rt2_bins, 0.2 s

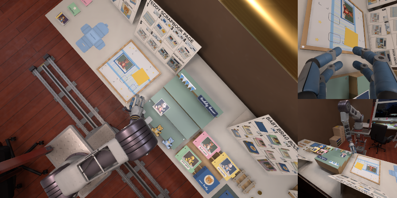R 603 99 106, 54 57 -62, 76 0 65, 22, tips 18 -19 147, 18 19 147, -18 20 146, -18 -19 146. Base. Camera 620 -13 1192, 3 6 -100, 75 -66 -1

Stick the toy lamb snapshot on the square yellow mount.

0 129 92 125 129 105 128 209 128 128 128 128 128 128 128 128 128 128 128 128 128 128 128
